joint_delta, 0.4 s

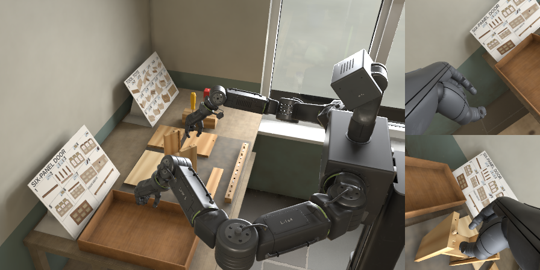R joints 50 44 -38 74 68 -64 -18, 634 -302 1134, 3 0 -100, 86 50 3, 14, tips 12 21 104, 13 58 105, 5 37 62, -9 34 56, -18 33 51. L joints 91 46 -88 95 62 -69 53, 616 208 1232, 0 0 -100, -100 0 0, 14, tips 13 -21 104, 13 -58 106, 5 -36 63, -9 -34 56, -18 -33 50. Torso joints 934. Base. Camera 217 1017 2134, 22 -78 -58, -96 -29 2

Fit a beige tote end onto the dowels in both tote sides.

R501500500498501500498499t500500500i500501500m499500500r500499500l500500500 L500499500500500499501499t500500500i500500500m500500500r500500499l500500500 B524434500
